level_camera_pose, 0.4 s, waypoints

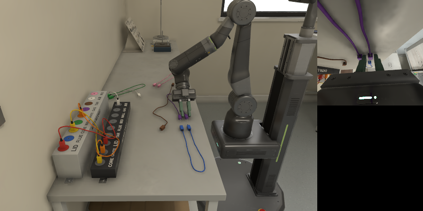R 128 550 958, 8 70 -71, 99 0 11, 23. Base. Camera 567, 0 46 89, 100 0 0
R532638489508570429599500511023 B500500500

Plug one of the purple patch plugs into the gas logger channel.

R532637489507570429599500511000
